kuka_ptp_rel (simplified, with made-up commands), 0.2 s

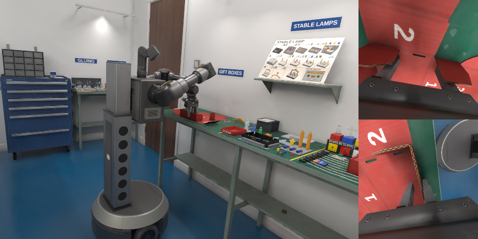R joints 116 1 -112 98 -65 23 98, 485 -17 35, 0 0 -100, -100 1 0, 22. L joints 106 15 -107 83 -67 21 71, 585 85 17, 0 -21 -98, 100 0 0, 90. Torso joints 550. Base. Camera -667 -1408 418, 58 78 -23, 81 -58 7

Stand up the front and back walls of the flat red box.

R: PTP_REL {A1 -0.99, A2 0.05, A3 0.13, A4 1.32, A5 0.22, A6 -1.39, A7 1.34}
R: GRIP(0.0)
L: PTP_REL {A1 0.93, A2 -1.67, A3 -0.52, A4 -4.08, A5 -0.76, A6 2.41, A7 -2.14}
L: GRIP(90.2)
